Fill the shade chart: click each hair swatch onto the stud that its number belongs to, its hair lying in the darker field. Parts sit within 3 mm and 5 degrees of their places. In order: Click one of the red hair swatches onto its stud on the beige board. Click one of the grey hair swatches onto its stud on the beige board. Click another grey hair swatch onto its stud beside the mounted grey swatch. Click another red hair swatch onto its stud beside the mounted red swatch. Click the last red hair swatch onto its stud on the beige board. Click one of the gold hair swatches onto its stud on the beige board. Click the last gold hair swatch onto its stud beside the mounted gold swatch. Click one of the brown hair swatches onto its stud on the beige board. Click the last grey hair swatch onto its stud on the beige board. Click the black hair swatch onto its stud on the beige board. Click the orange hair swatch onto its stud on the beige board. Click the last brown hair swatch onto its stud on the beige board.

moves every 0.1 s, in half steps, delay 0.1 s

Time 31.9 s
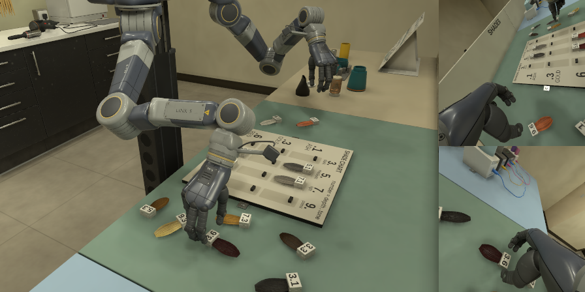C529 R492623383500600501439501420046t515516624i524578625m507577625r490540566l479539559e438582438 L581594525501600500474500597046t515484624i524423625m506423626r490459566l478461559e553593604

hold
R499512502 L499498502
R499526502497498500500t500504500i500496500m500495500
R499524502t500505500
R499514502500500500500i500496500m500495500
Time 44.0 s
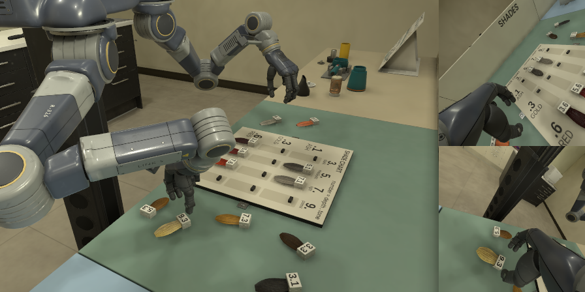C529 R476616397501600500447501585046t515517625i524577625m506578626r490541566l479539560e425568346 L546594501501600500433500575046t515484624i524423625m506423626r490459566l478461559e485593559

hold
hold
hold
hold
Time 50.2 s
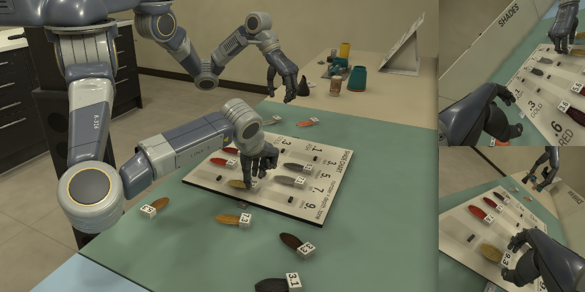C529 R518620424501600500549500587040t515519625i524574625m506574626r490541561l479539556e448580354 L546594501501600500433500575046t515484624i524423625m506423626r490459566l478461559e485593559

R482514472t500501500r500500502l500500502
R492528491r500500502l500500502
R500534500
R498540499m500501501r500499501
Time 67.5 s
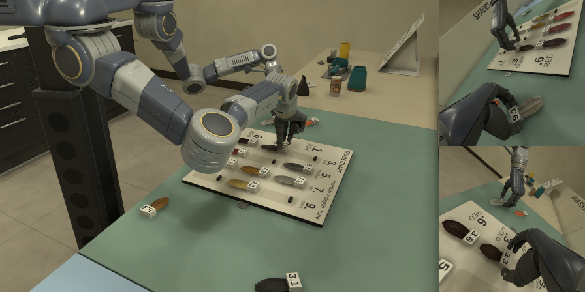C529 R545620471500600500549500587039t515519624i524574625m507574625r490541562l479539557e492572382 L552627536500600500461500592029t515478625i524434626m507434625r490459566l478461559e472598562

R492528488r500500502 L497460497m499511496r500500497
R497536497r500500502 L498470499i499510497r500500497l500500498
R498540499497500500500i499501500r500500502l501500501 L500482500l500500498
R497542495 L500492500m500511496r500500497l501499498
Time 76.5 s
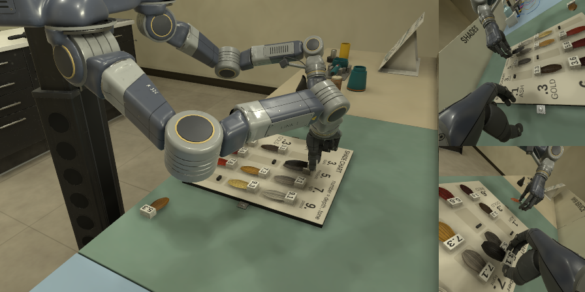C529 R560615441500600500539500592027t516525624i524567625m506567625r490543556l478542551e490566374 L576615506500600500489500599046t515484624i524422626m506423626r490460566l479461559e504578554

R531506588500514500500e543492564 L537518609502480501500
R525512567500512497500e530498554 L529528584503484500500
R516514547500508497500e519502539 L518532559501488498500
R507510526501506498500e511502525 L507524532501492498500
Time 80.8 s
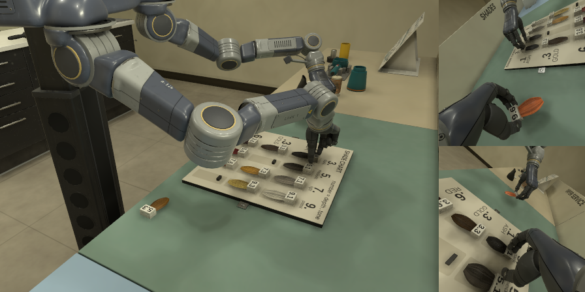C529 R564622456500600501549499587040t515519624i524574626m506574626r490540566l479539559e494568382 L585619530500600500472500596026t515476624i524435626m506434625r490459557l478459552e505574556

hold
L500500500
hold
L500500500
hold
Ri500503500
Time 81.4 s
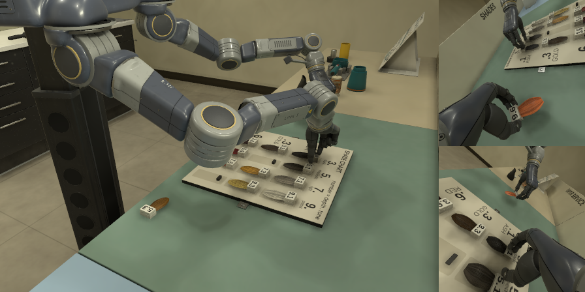C529 R564622456500600501549499587040t515519624i524575626m506575625r490540566l479539559e494568382 L585619530500600500472500596026t515476624i524435626m506434625r490457556l478458551e505574556

hold
R497502500t500497500i500506500m501507501 L495496493500502500500
R493490496497504500500i500507500 L484490479500506500500
R484476492497512500500m501507501e497480479 L471484457500510500500
R467468483500526500500i500499500m500501500 L451482431500514500500
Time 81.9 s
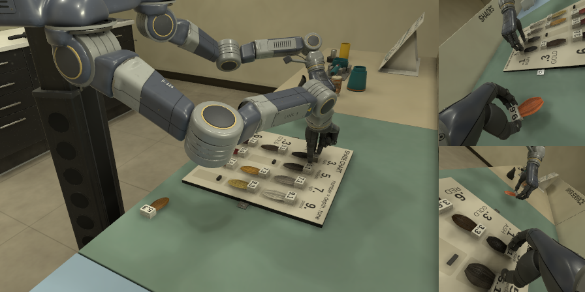C529 R564621455500600499551500586048t515517624i524581626m507580626r490540566l479539559e494568381 L583618527500600500475500597026t515476624i524435626m506434625r490457556l478458551e505575556

R449470471500540500500i500496500m499497499 L436484408500518500500e480532496
R431482455500552500500m499496499 L426488392500522500500e482532490
R417492446500558500500 L421494385500526500500e488532480
R407498443502562501500 L421498382499526502500e493528474
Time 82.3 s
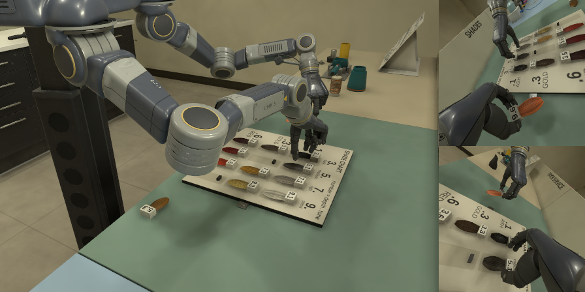C529 R549616446501600499579500561046t515516624i524578626m506578625r490540566l479539559e484564365 L568615504500600501493499600026t515476624i524435626m506434625r490457556l478458551e500584555

R402500439500564503500 L423500386499526502500
R399500434499564502500 L422498388499526502500
R391500430499562502500 L422498391500526500500
R384500427499562502500 L422500391500526500500
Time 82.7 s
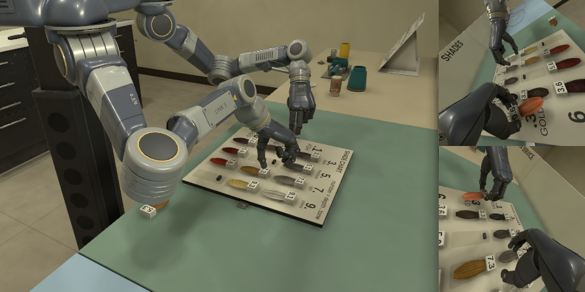C529 R531615434500600500597500524046t515516624i524577626m506578625r490540566l479539559e471569358 L553615482500600500510500600026t515476624i524435626m506434625r490457556l478458551e499588550

R381500427499562502500 L424500395499524502500e515506460
R385500432499558502500 L430496405497522500500e518498463
R395498441499550502500 L440494419498520499500
R415498455497538503500 L455494439500516500500
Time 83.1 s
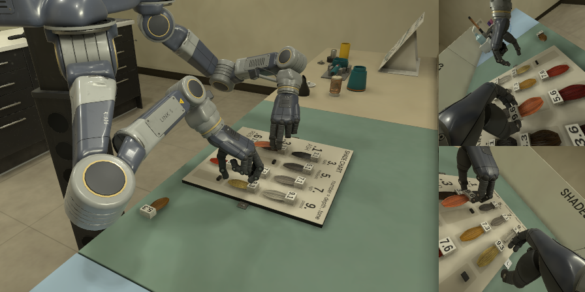C529 R506615419501600500598499480046t515516624i524577626m506578625r490540566l479539559e451577352 L537615460500600500528500596026t515476624i524435626m506434625r490457556l478458551e502589541

R439498470499526504500 L469496459499510502500
R464500483499514504500 L484498479
R482502493497506503500 L492500491498502499500
hold
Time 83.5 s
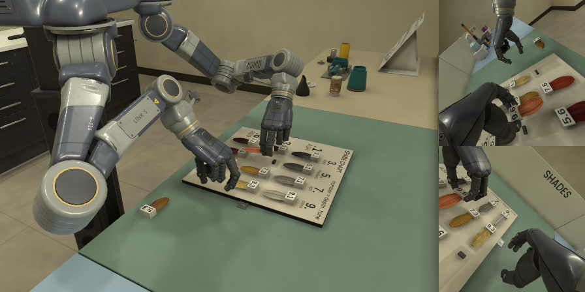C529 R495614413500600500593500463046t515516624i524577626m506578625r490540566l479539559e440578351 L531614451500600500534500594026t515476624i524435626m506434625r490457556l478458551e504589535

L499498502
hold
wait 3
R500500503 L497498503
R499500504
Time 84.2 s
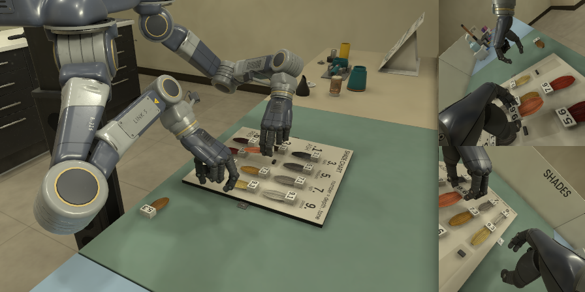C529 R494615413500600500593500463046t515516624i524577626m506578625r490540566l479539559e441578351 L531614451500600500534500594026t515476624i524435626m506434625r490457556l478458551e504589535

L497500503
hold
hold
L499498502
B494499495
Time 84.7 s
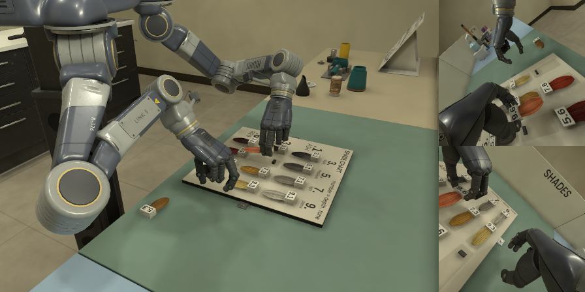C529 R495615413499600500593500463046t515516624i524577626m506578625r490540566l479539559e441579351 L531614452500600500534500594026t515476624i524435626m506434625r490457556l478458551e504589535

B481498485
L494496501500500500500 B465497473
B454496464
B449496461
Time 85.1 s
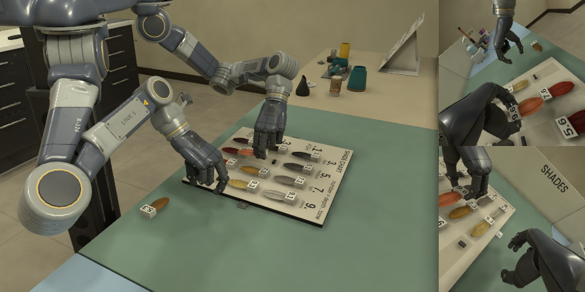C529 R486615411499600500591501459046t515516624i524577626m506578625r490540566l479539559e428579351 L524615448499600500538500592026t515476624i524435626m506434625r490457556l478458551e499589532

B452496463
B462497471
B477498482
hold
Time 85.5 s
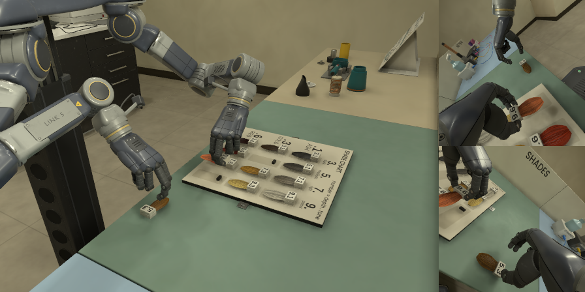C529 R454614406500600500586500449046t515516624i524577626m506578625r490540566l479539559e392579354 L497613438501600500549500587026t515476624i524435626m506434625r490457556l478458551e484589525

hold
hold
hold
hold
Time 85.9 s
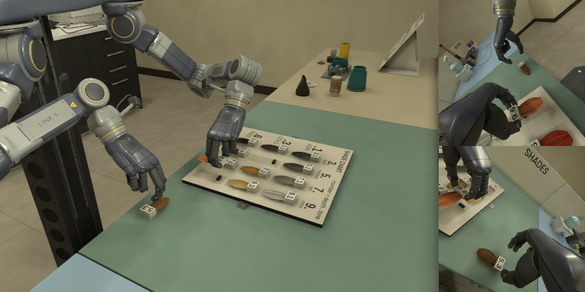C529 R456615406499600500586501449046t515516624i524577626m506578625r490540566l479539559e392579354 L498615438500600500549500587026t515476624i524435626m506434625r490457556l478458551e484589525

hold
hold
hold
R502500501
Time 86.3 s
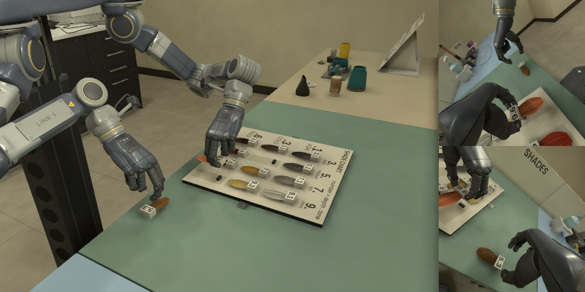C529 R454615406500600500586500449046t515516624i524577626m506578625r490540566l479539559e392579354 L497614438500600500549500587026t515476624i524435626m506434625r490457556l478458551e484589525

hold
R496504502
R496518502
R497530500
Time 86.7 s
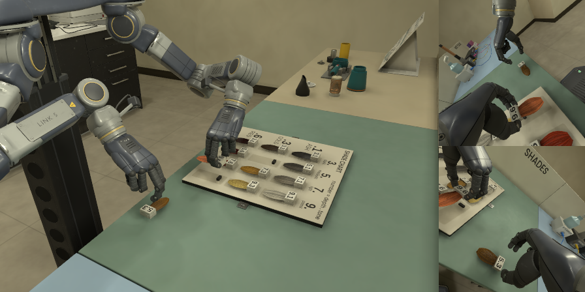C529 R454615406499600500586500449046t515516624i524577626m506578625r490540566l479539559e392579354 L497614438500600500549500587026t515476624i524435626m506434625r490457556l478458551e484589525

R497536500
R497532500501502498500
R497520500
hold
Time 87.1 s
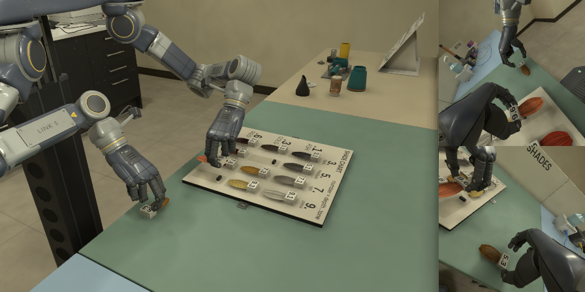C529 R454622406500600500586500448046t515516624i524577626m506578625r490540566l479539559e389578354 L497614438500600500549500587026t515476624i524435626m506434625r490457556l478458551e484589525

R499500502
R499500502
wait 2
Lt503478494m500508498
hold
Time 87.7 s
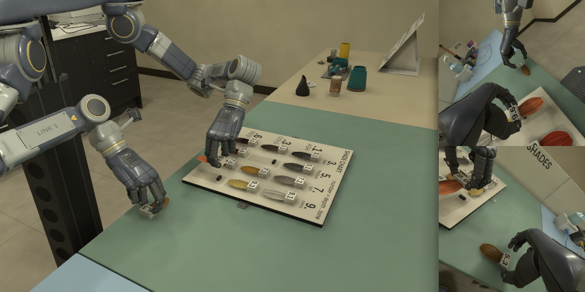C529 R454623406500600500585500448046t515516624i524577626m506578625r490540566l479539559e388578354 L497614438500600500549500587026t515476624i524435626m506434625r490457556l478458551e484589525

hold
R499512502 L498512499502498501500
R500524500498502499500t500504500i500495500m500496500 L497526497503496503500
R500522500m500495500 L495536496503496503500
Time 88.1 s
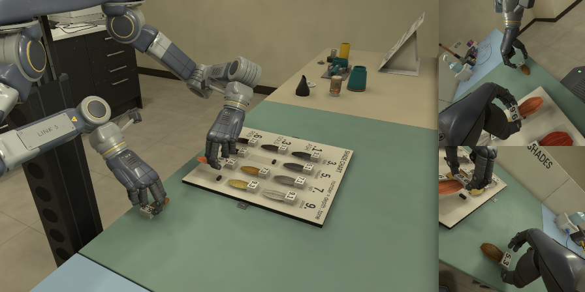C529 R454626405500600500585500447044t515517624i524576626m506577625r490540566l479539559e388579354 L497617437499600501548500588026t515476624i524435626m506434626r490457556l478458551e483590524

R499514502t500504500i500494500m500495500 L495540496503496503500t502483496i499509498m500506498
R499506502t500504500i500494500m500495500 L497534497t501494499i500503499m500502499
Rt500504500i500494500m500495500 L497524500t500501500i500499500m500499500
Rt500504500i500494500m500495500 L499514502t500502500i500498500m500498500
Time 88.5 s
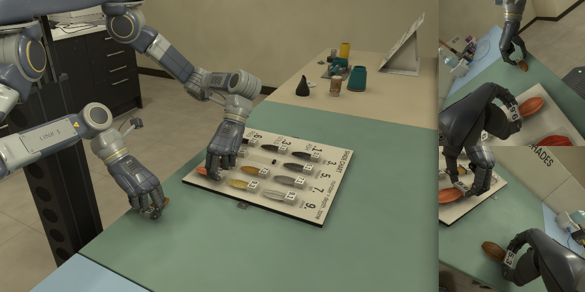C529 R454628405500600500585499447032t515522624i524568626m506570625r490540566l479539559e388579354 L497624437498600503546499589029t515477624i524434626m506433626r490457556l478458551e481592524

Rt500504500i500494500m500495500 L499506502t500503500i500497500m500497500
Rt500499500i500499500m500495500 L499498502t500504500i500496500m500496500
R499498502t500504499i500497499m500498499 L499492504t500505500i499493500m500494500r500502504l500502504
R499488502t501513497i499494498m500496498r500500498l500500499 L499474504498502499500t500501500r500501503l500501503
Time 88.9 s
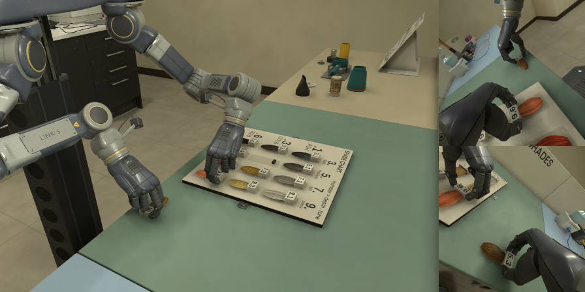C529 R454628405501600500585499447030t515521625i524566626m506566626r490540566l479539559e388579354 L497625437498600503546499589036t515481624i524430626m506429626r490457556l478458551e481593524

R499476502t502521495i499490497m500494497r500500497l500500497 L501462506497504497500r500502507l501502506
R499466502t502523494i499489497m500492497 L509470523498506496500r500500504l501500503
R497462503m500491497r500500497l501500497 L518490538498506496500t500499500r500500504l500500503
R497470503r500500497 L513514529r500500502l500500502
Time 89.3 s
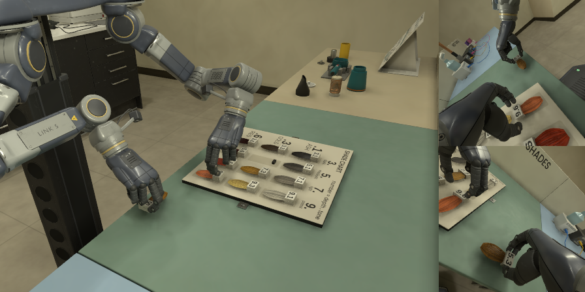C529 R454621405501600500585499447027t515524624i524565626m507566625r490540563l479539556e389579354 L499619441500600501549499587040t515481624i523425626m506426626r490459563l478460557e482591526

R499482502i498489497l501501498e511496496 L503530513r500500502e490508512
R500492500r500500497l500500498e510496498 L497536503
L500540503501500498500r500501501l501500501
Rr500501497l500500498 L502544504r500501501
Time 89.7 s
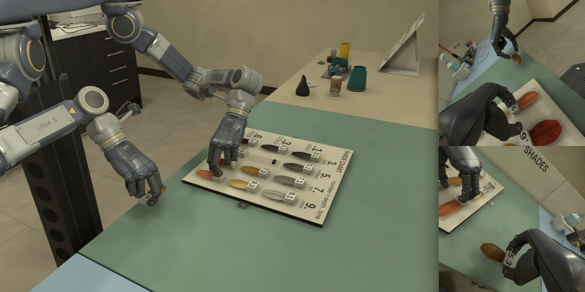C529 R454619406501600500585499447027t515524624i524565626m507566625r490540560l479540554e390579354 L499622442500600498550502587038t515481624i523427625m506428624r490459565l478460558e480592528

Li501498501
L503524505m500496502r500500501
R503500500t503521494r500501499l500501499 L503506505i501496502
L502504504m500496502
